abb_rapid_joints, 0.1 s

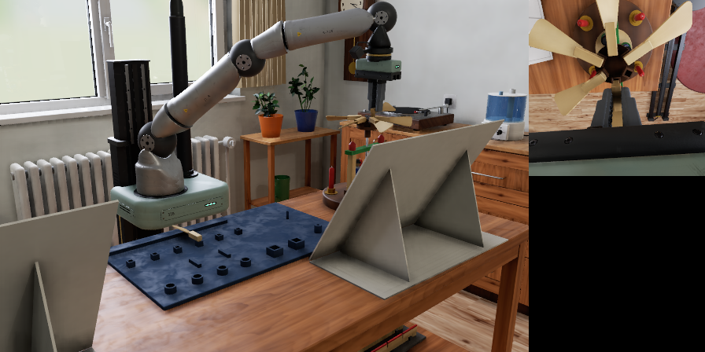R joints -30 45 15 36 -8 101 125, 560 374 262, -4 3 -100, -100 -8 4, 11. Torso joints 435. Base. Camera 1387 -678 431, -75 61 -26, 63 77 -1
MoveAbsJ [-29.7,45.4,15.2,35.5,-8.0,100.6,124.6], vmax, fine, tool0;
g_MoveTo 10.9;
Set_torso [435.0];
Set_base [0.0,0.0,0.0];

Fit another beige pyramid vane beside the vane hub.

MoveAbsJ [-29.6,45.1,15.2,36.6,-7.9,99.8,124.7], vmax, fine, tool0;
g_MoveTo 0.0;
Set_base [0.0,0.1,0.0];
